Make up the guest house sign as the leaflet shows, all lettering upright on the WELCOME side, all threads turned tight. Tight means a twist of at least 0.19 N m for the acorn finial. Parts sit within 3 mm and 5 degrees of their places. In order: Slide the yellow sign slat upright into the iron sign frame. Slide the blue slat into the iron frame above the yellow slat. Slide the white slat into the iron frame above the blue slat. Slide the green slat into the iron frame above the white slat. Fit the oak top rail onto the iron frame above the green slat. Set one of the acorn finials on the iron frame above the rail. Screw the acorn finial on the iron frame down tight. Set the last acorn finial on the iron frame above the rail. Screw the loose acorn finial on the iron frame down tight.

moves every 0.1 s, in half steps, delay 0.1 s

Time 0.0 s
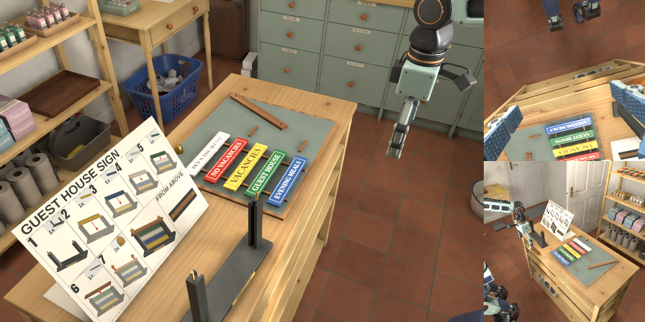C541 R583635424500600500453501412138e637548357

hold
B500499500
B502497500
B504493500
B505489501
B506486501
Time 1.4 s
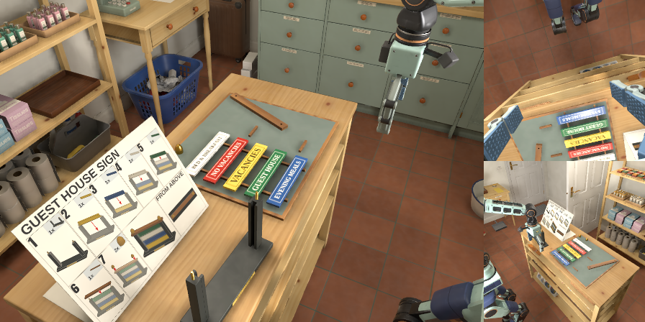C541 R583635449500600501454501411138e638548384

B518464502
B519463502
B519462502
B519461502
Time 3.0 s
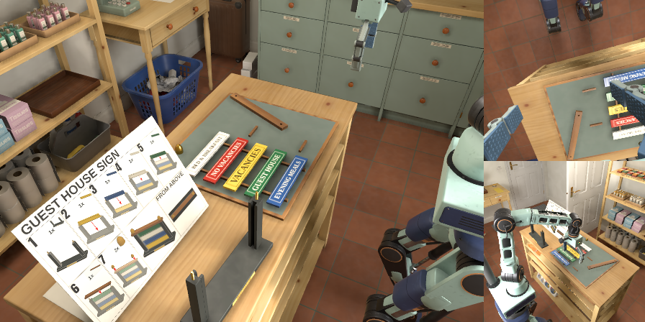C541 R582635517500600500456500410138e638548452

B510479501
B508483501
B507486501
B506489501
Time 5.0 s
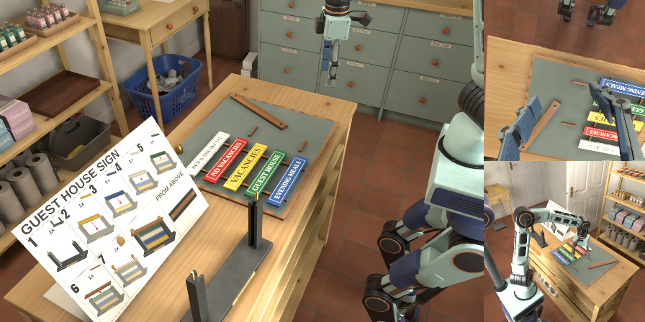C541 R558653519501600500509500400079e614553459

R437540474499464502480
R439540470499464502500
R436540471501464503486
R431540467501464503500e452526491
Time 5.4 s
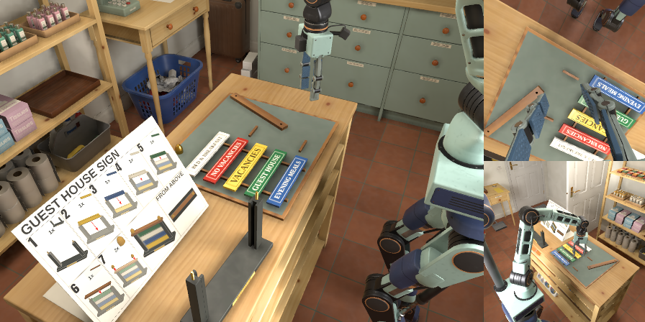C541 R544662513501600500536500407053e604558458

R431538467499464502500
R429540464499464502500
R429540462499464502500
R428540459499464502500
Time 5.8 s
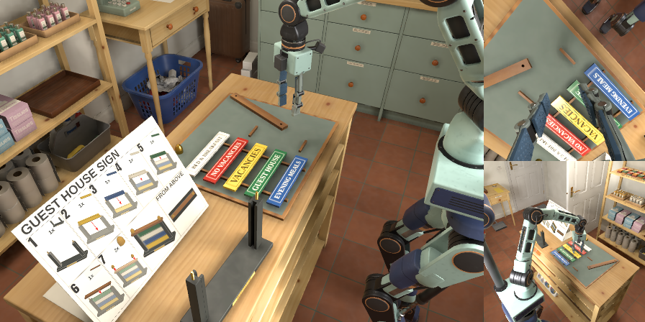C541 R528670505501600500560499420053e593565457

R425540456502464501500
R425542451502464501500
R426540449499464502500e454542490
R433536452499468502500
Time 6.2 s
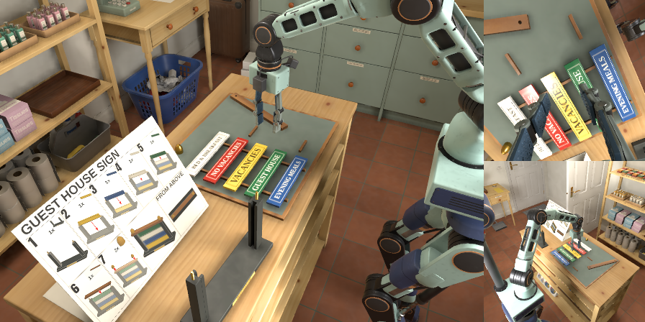C541 R512679495501600500579499439052e582574456

R442532456499472502500
R459522470499480502500
R474512480499486502500
R487506490
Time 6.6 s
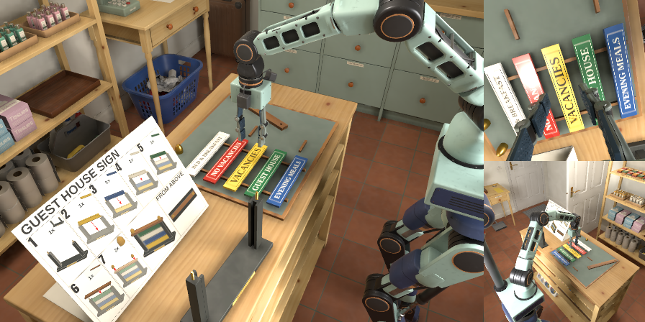C541 R503684487501600500588499453052e576581455

hold
hold
hold
R497512497
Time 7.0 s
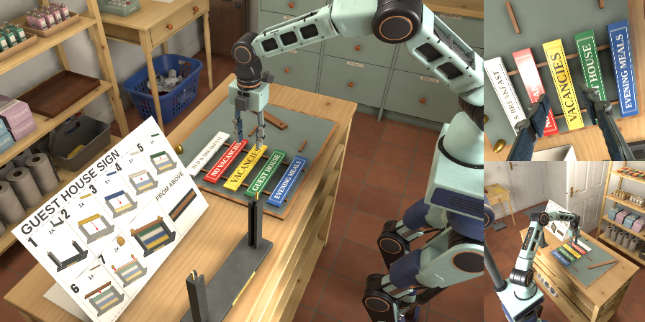C541 R502684487501600500589500454052e576581455

R494530493
R491550490
R490562487
R492568488
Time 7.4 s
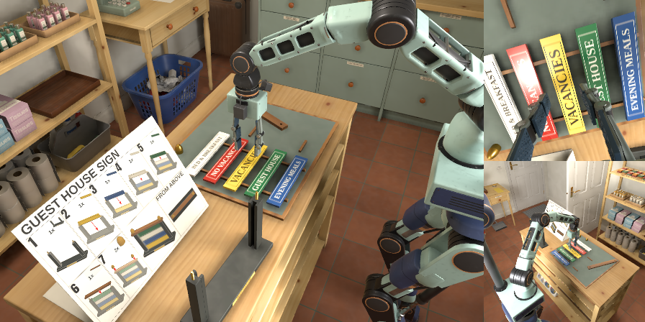C541 R501694485501600500589499454052e573585455

R495562491501498503500e482528492
R499544497
R500530500
R500514500
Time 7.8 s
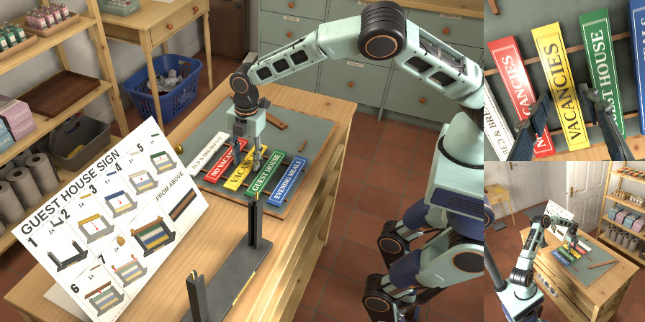C541 R500705484500600500589500455052e570590454

R500506500
hold
hold
R500500500500500500479
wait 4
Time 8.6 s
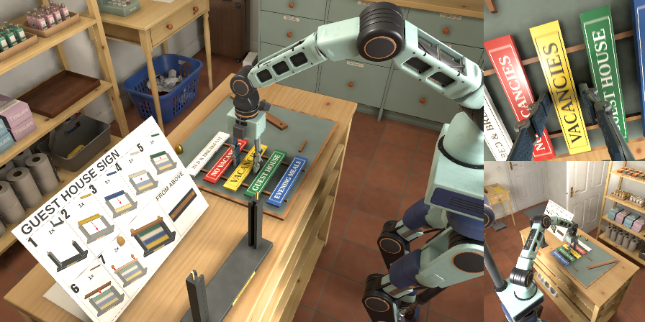C541 R500705484500600500589501455052e570590454

hold
hold
hold
hold
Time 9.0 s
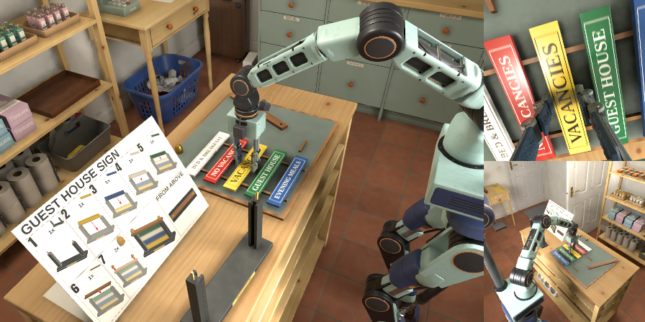C541 R500705484500600500589501455039e570590454

Re503494519
R500500500498500499490e506490537
Re507490544
R500500500500500500500e507490544
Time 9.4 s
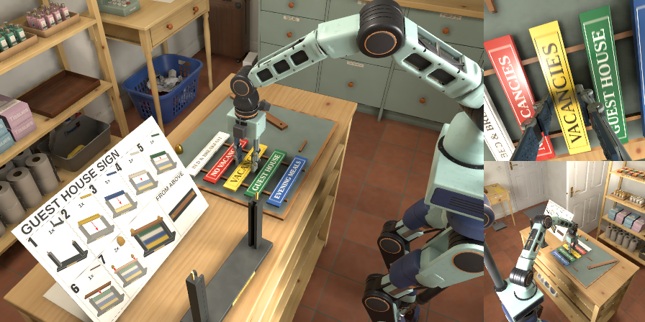C541 R500705484500600500589500454039e571589460

Re509492545
Re509494545
R500496500e509494541
R500480500e510490524
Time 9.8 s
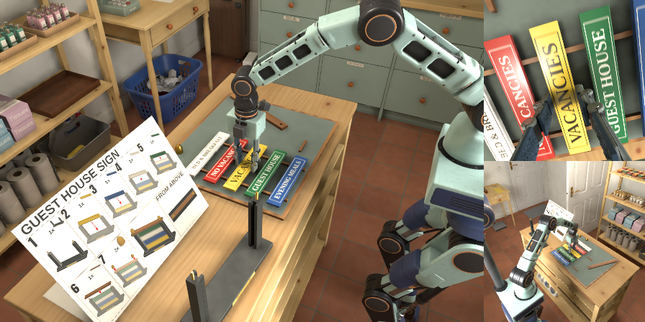C541 R500705484500600500589500454039e572587469

R499460497
R499436487505500504500
R499420471510500506500
R499414450521502511500
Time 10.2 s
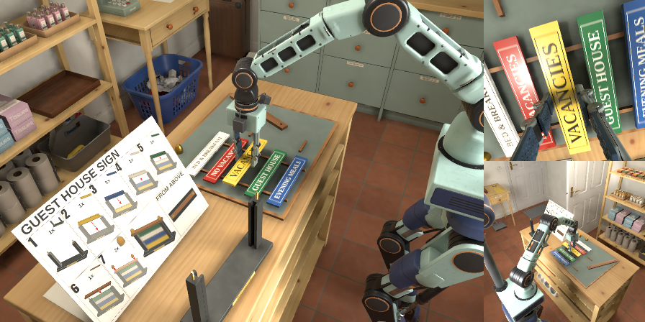C541 R500695482497600503589504454039e578580466

R500420433529502514500
R500426422534502517500
R499428419533502518500
R500432422532502522500
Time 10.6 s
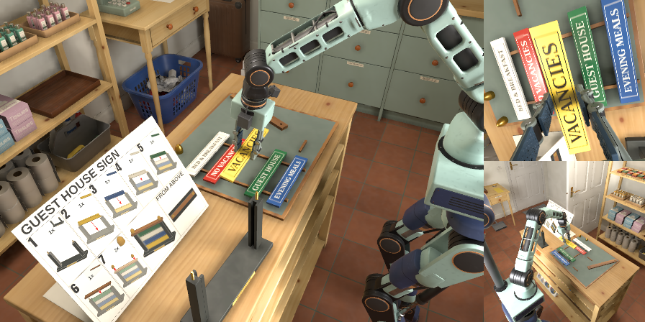C541 R500678467486596523587523456039e589569447

R502434423531500524500
R504440424529500525500
R503444425528500527500
R502450423526500531500
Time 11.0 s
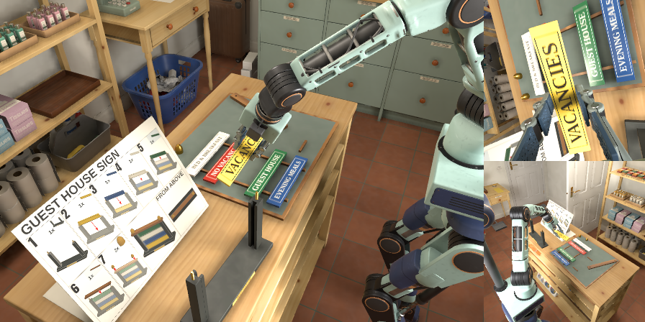C541 R500664451469585543580548463039e601565431

R502454423524500532500
R503462425522498531500
R503468425521496533500
R503476425520496535500
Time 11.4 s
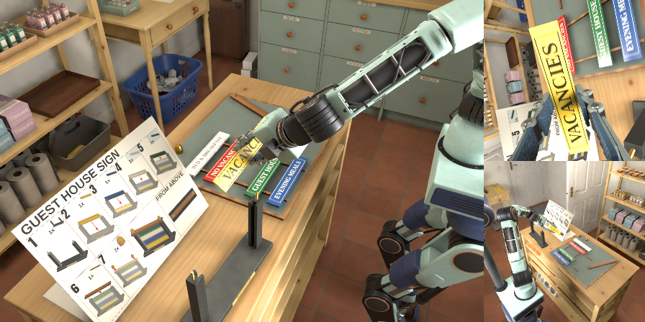C541 R501654434450567555566571474039e610566418

R503484425518496536500e536530424
R503490425516494535500e535538421
R506496424513494536500
R507502427513492536500
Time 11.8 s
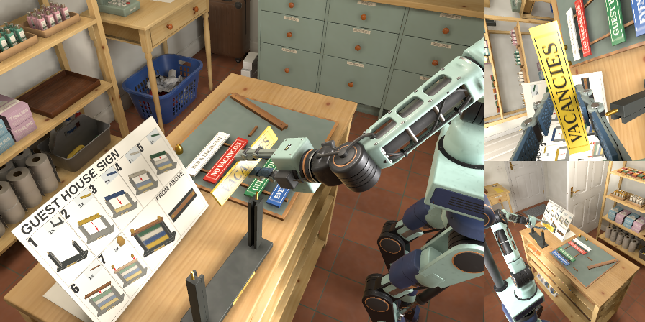C541 R502651417433544560546588486039e617573402

R505510426511490537500
R508514425511490537500
R509516428509490536500
R508518434508490534500
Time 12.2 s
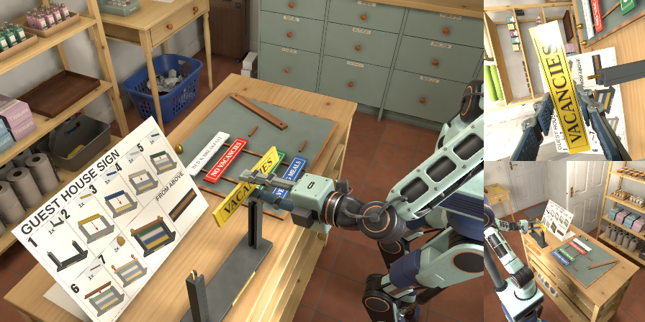C541 R504653401420519557521598496039e624588386

R510518441505490528500
R507514457504494521500
R504508476501496513500
R500504489
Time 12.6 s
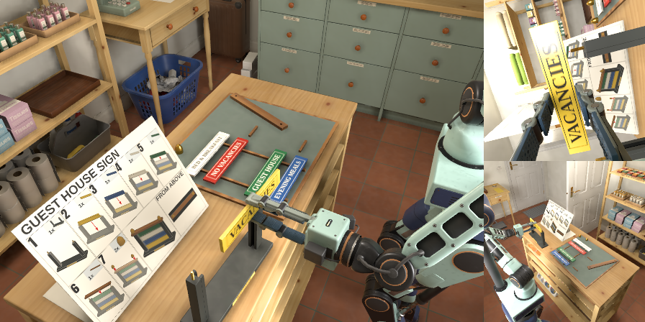C541 R505656390415501553501600500039e627600378

hold
hold
R498500499502500501500
R489502491
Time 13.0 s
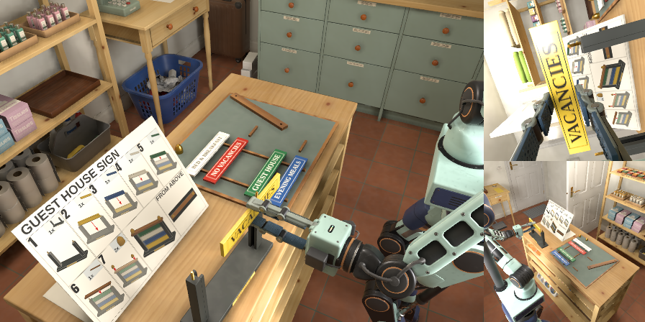C541 R505656389415500552500600500039e627600378

R477506484503500499500
R461512475505498498500
R449516472508498497500
R452518484
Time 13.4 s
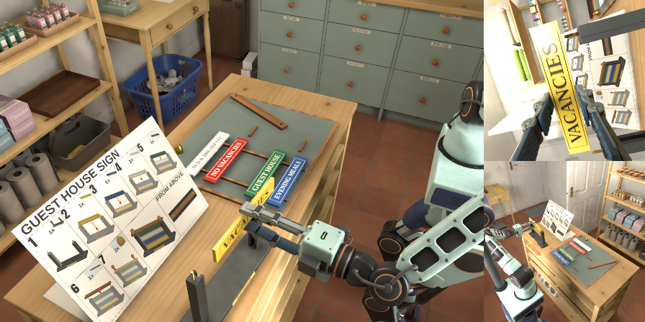C541 R499658385415499552501600503039e621606377

R463518500503498497500
R481518505
R493520501
R497514497
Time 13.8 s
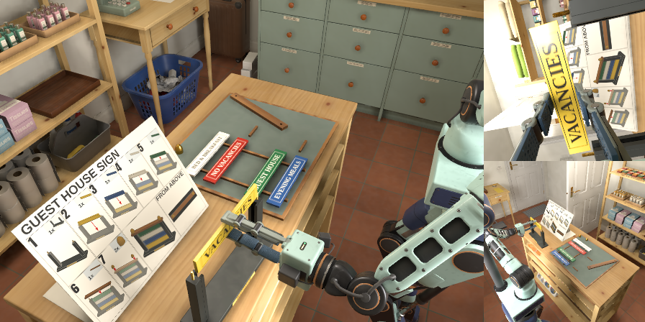C541 R493662384415499552502600505039e616611377

R496506494
R497508497497500503500
R500516500494500504500
R500526500494500504500
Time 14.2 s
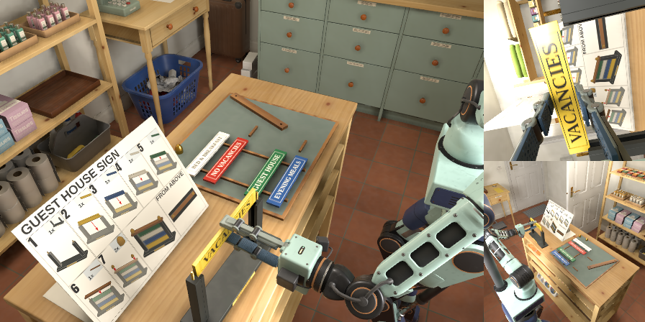C541 R492664383414499552501600503039e616613376

R500536500494500504500
R499552502
R499566502
R499574502
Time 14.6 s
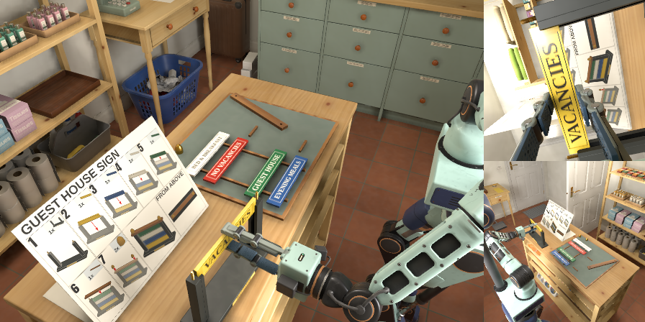C541 R492674383414499552499600500039e614621375

R499576502
R499574502
R499570502
R499558502
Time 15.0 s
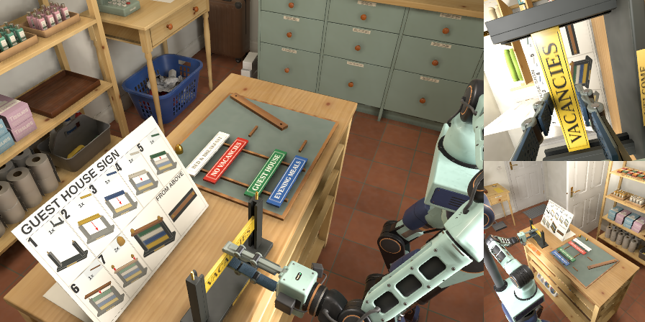C541 R492690383414499552499600500039e611634375

R499540502501500498513
R499516502499502497500
R499496502
R498492499494500493500
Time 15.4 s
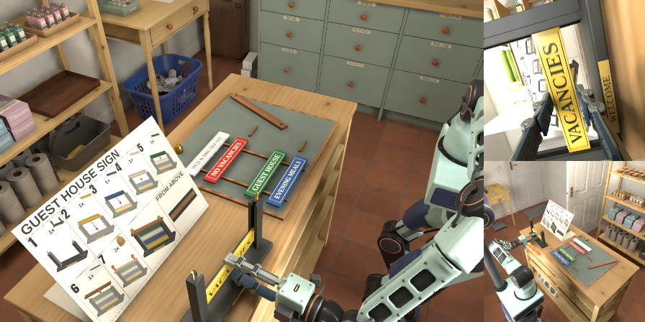C541 R492697384415499552499600500050e610637375

R497496501491500485500
R495500502486500477500
R495504502482500471500
R494504504481500468500
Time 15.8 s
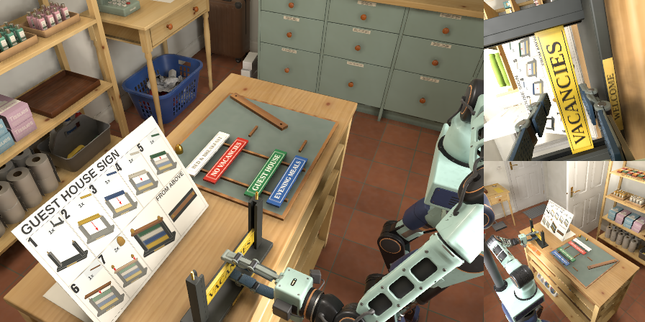C541 R491696384416514552512599492052e608625377

R494504504481500468500
R494502504479500467500
R495502502479500467500
R495502502481500468500
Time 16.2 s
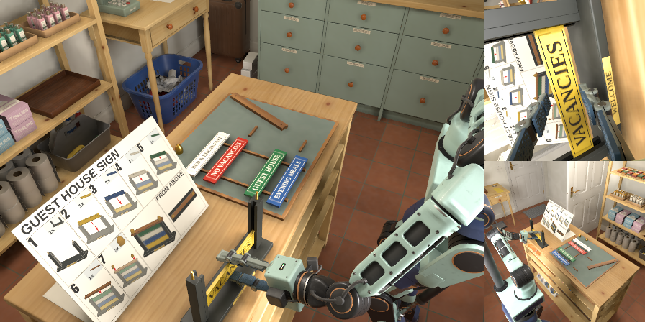C541 R490697385422541548535591478052e602609385

R495502502480500470500
R493502501478500469500
R494502504479500467500
R492502503479500467500
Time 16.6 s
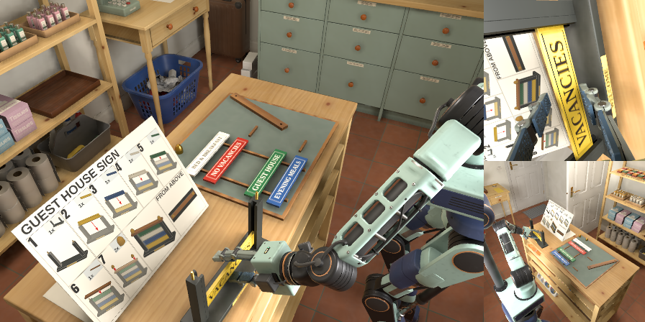C541 R489698386435564540555577466052e592599397

R492504503481500468500
R494504504482500471500
R495506502481500473500
R498506499483500473500
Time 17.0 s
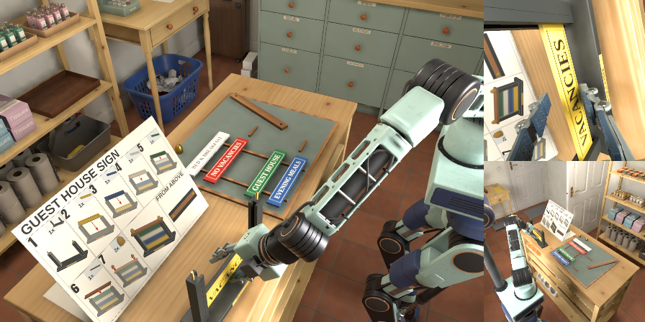C541 R487698386452582530570557457052e582596410

R501506498486500477500
R503504499490500487500
hold
hold
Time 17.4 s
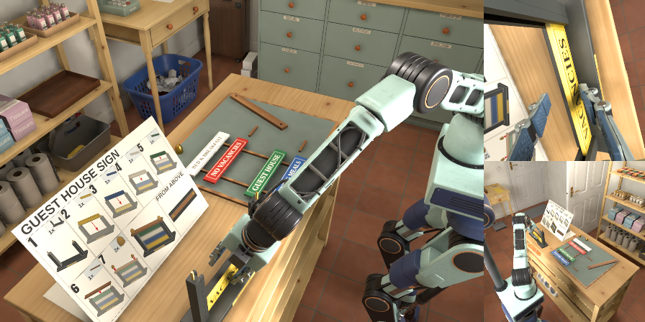C541 R488699386464590522577543452052e578597416

hold
R506486496
R513466495
R524442499501500498500
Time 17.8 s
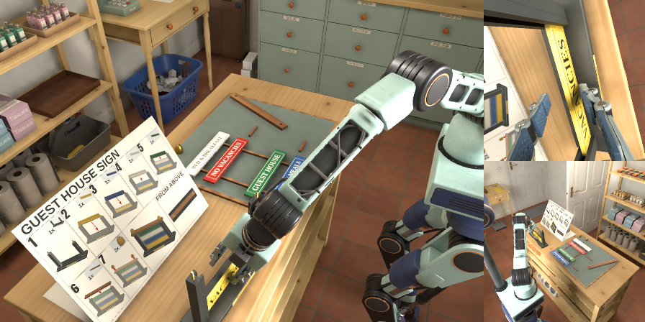C541 R488697386463590522577543452052e579594416

R533426509500500496500
R536418533500500494500
R540418556500500494500
R540424569499500491500
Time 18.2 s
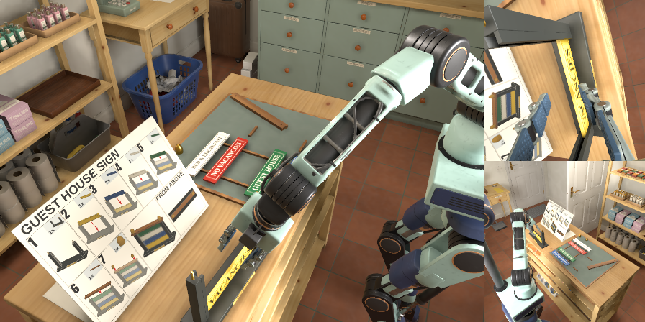C541 R495681390466591522578541453052e587580423

R543428574500500489500
R546434578498500488500
R548442581498500488500
R552452587498500488500
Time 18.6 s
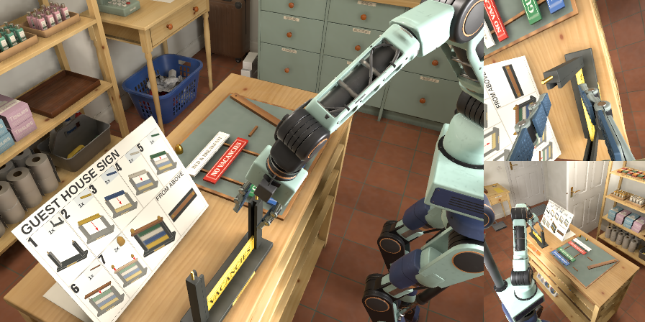C541 R505666406471594521581535453052e596566436

R558466589499500487500
R560486590497500486500
R559504592495500485500
R558520594495500485500
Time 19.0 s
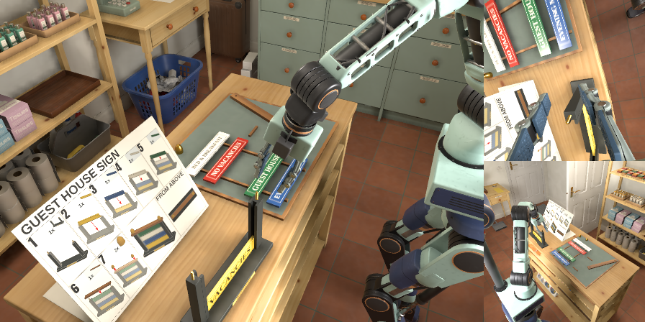C541 R517660425479596518584527453052e606558447

R555530592494498484500
R546536591491498485500
R540540597491498485500
R529546597489498485500
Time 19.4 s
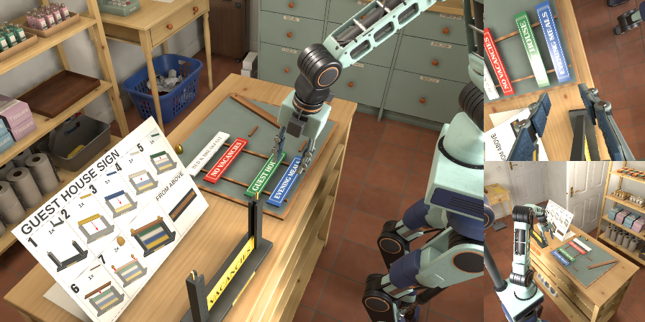C541 R528667446489599512587516453052e610555456

R518550592488498486500
R509556582488498488500
R504554569490498494500
R501544548493498497500
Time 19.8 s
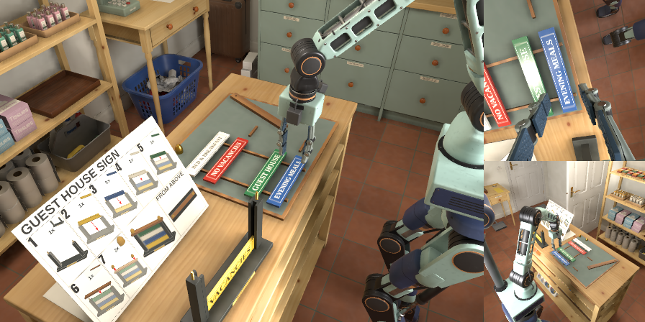C541 R532678465498600503588503453052e604558465

R501528529494498498500
R501512513
R500504504
hold
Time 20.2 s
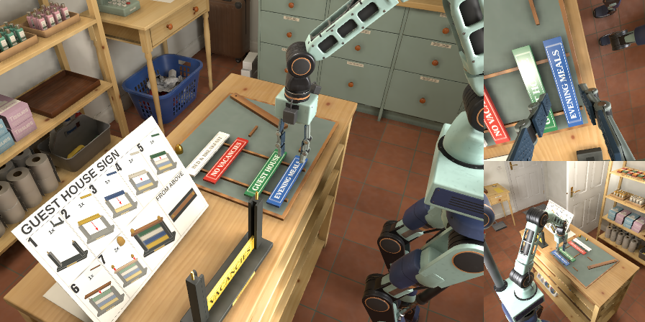C541 R532684470500600499589500455052e601560468

hold
R499514497
R496530494
R493550491
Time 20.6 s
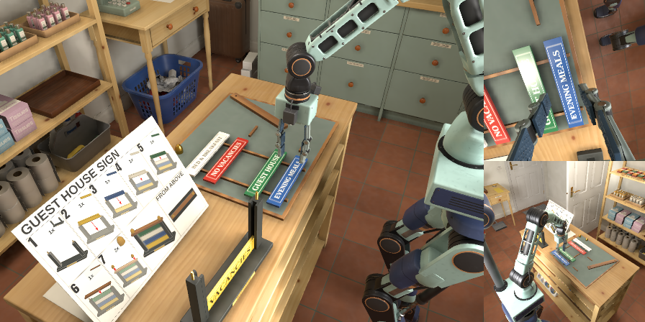C541 R532686470500600500589500454052e600561468

R491564490
R493568491e456530492
R496562494502502501500e462528493
R499548497e473522497
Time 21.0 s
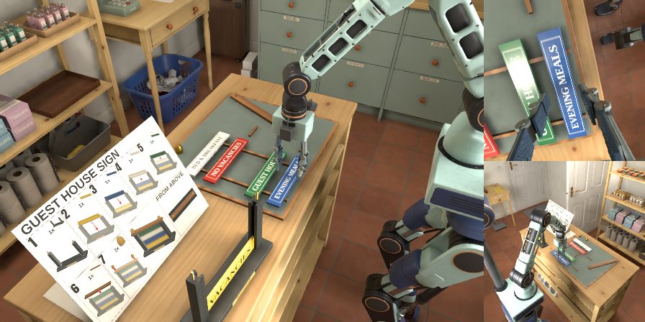C541 R530699468500600500589500454052e591567467

R500530500500500500500e482514501
R500514500
R500504500
hold
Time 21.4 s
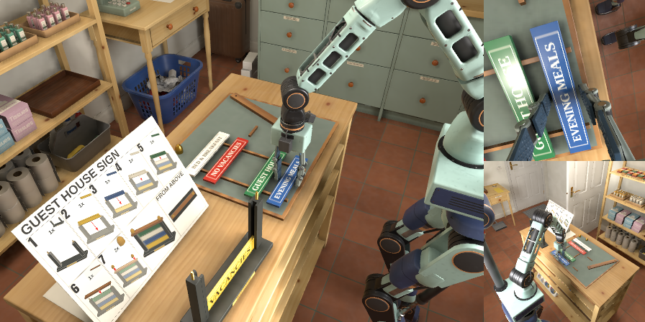C541 R530705468500600500589500454052e588569467

hold
R500500500500500500479
hold
hold
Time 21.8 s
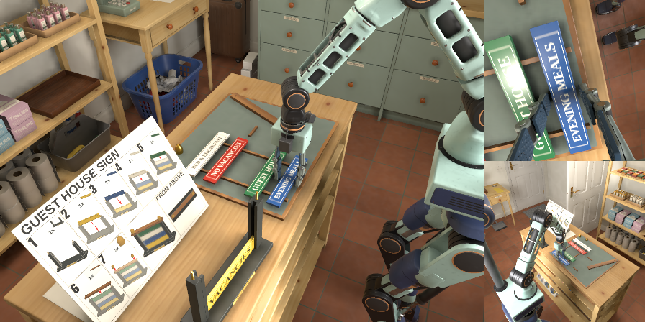C541 R530705468500600500589500454044e588569467

hold
R500498500
R500484500
R498464499
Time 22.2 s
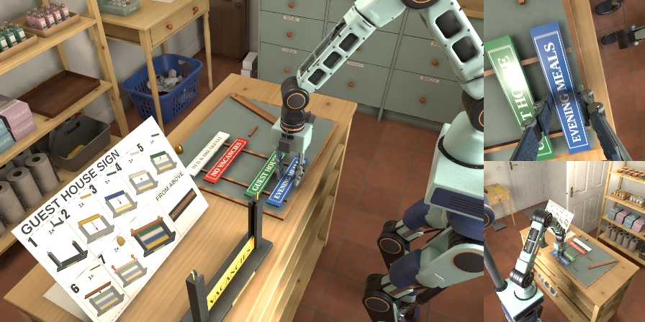C541 R530705468500600500589500454039e589569467

R494436493505500504500
R489416485510500506500
R481410468520502510500
R471412455526502515500
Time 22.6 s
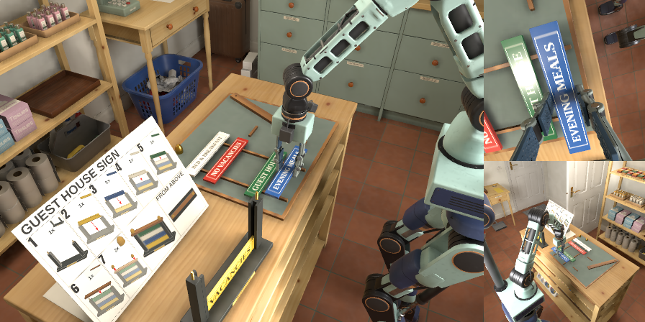C541 R529690466496600505588506454039e598561461

R465414449531502519500
R463416443532502522500
R466424442531500524500
R466430440529500525500
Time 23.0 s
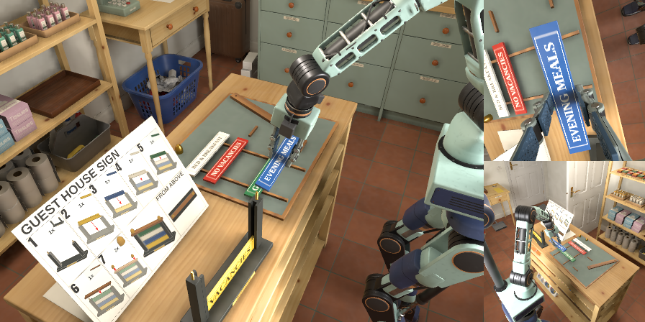C541 R521671454482594527585529456039e607557448

R469434439528500527500
R471442440527500529500
R474452439524500530500
R475458435524500530500
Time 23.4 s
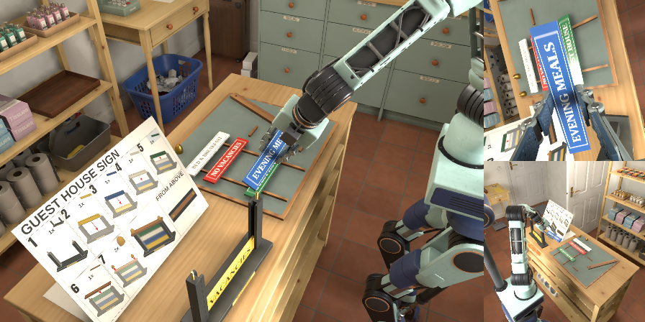C541 R515657441463581545576554465039e611557438

R477466436524498532500
R478474432521496533500
R482482434518496534500
R483488432518496536500
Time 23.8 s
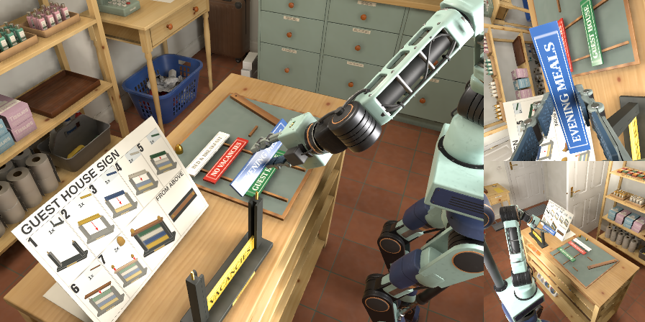C541 R510650426445562556561575476039e610561426

R484496430516494535500
R486502429515492537500
R490508431513492536500
R493512430513492536500
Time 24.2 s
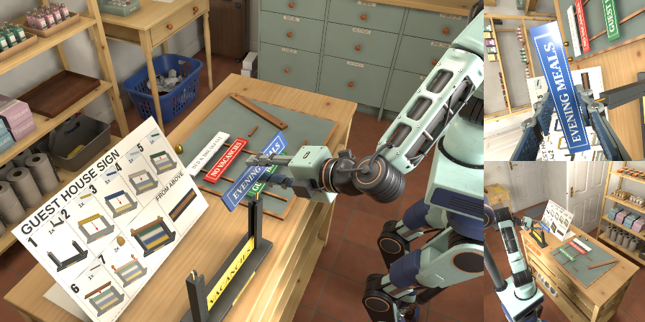C541 R507650411429538559539591488039e609569412

R494516430511492537500
R496520431509490536500
R497520436508490532500
R499518445507490529500
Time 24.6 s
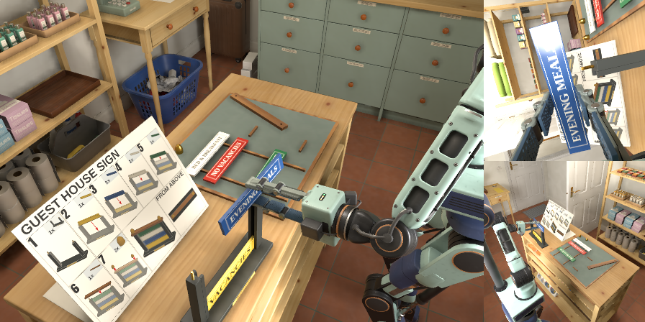C541 R506653396418514556514599496039e609583396

R500514459506492522500
R501510472503494514500
R500504489
R501500498
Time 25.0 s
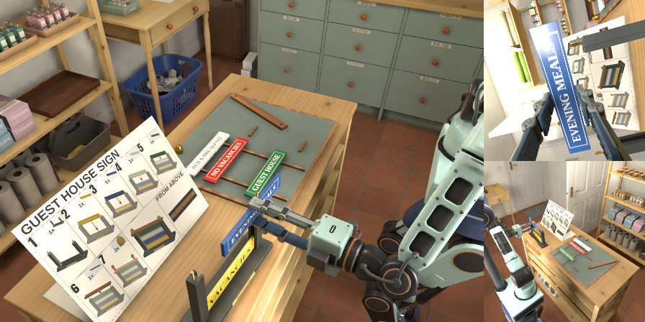C541 R506656387415500552500600500039e609591390

R500500500500500500500
R500500500
R498500499
R487502495503500499500
